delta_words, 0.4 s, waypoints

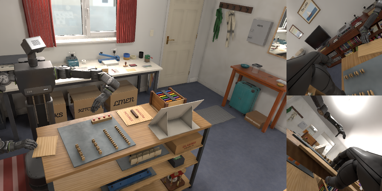R -662 1071 1084, 75 63 20, 60 -78 17, 24, tips 13 21 105, 18 58 105, 3 58 105, -10 58 102, -23 60 92. L -242 792 1194, -13 98 -16, 61 21 77, 81, tips 13 10 103, 18 -89 104, 3 -90 105, -11 -90 102, -24 -88 86. Base. Camera 1079, 4 48 87, 100 -9 0

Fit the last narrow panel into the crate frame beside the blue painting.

R right 11 down 3 away 3 tipaway 2 tipright 6 open 1t500500500i500500500m500500500r500501500l500500500 B500500500
